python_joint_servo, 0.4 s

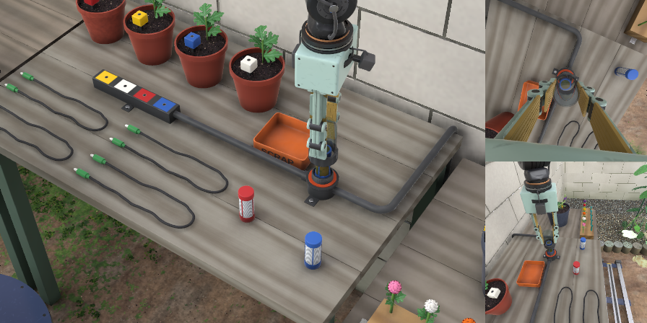R joints -39 50 85 0 44 -154, 724 560 153, 0 0 -100, 22 -97 0, 49. Torso joints 162. Camera 1289 -446 1254, -43 56 -71, 82 57 -4
arm.servo_j([-0.679, 0.874, 1.487, -0.002, 0.776, -2.686])
arm.gripper.move(0.049)
torso.move(0.162)

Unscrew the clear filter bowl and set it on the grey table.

arm.servo_j([-0.616, 0.778, 1.604, 0.005, 0.758, -2.692])
arm.gripper.move(0.040)
